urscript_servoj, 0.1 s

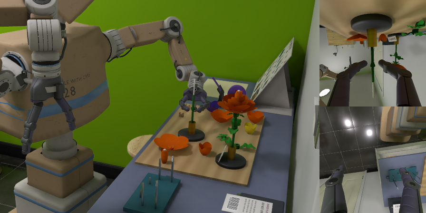R joints 164 40 -137 108 -84 47 48, 332 -363 236, 0 0 -100, 0 100 0, 126, tips 0 -74 146, 0 74 147. L joints -56 111 3 103 46 41 -9, 398 288 106, 38 -91 -16, 92 39 0, 26, tips 0 22 146, 0 -21 147. Torso joints 386. Base. Camera 963 -981 651, -45 81 -36, 87 50 4
servoj([2.8548, 0.6961, -2.3989, 1.8813, -1.4664, 0.8242, 0.8408]) # right
rq_move(0) # right
set_thumb([0.000, -0.074, 0.146]) # right
set_index([0.000, 0.074, 0.147]) # right
servoj([-0.9700, 1.9351, 0.0512, 1.8034, 0.7995, 0.7191, -0.1553]) # left
rq_move(202) # left
set_thumb([0.000, 0.022, 0.146]) # left
set_index([0.000, -0.021, 0.147]) # left
set_torso([0.386])
set_base([0.000, 0.000, 0.0000])

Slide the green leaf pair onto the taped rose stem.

servoj([-0.9161, 1.9029, 0.0060, 1.7849, 0.7930, 0.7684, -0.1464]) # left
